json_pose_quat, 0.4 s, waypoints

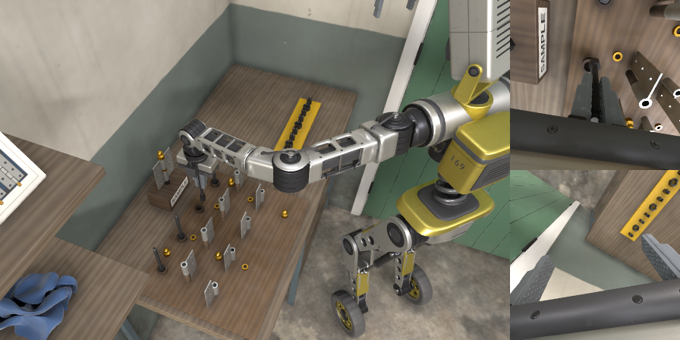R 403 -4 477, 0 0 -100, 0 100 0, 110. L 278 685 127, 0 1 -100, -72 -69 0, 9. Base. Camera -488 846 1082, 59 -26 -76, -40 -92 0
{"right": {"position": [0.403, -0.004, 0.477], "rotation": [0.000, 0.000, 1.000, 0.000], "gripper": 0.110}, "left": {"position": [0.278, 0.685, 0.127], "rotation": [0.003, -0.919, 0.394, 0.001], "gripper": 0.009}, "base": [0.000, 0.000, 0.000]}

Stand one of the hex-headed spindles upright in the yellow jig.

{"right": {"position": [0.404, -0.005, 0.477]}, "left": {"position": [0.337, 0.556, 0.151], "rotation": [0.001, -0.921, 0.390, 0.001], "gripper": 0.000}}
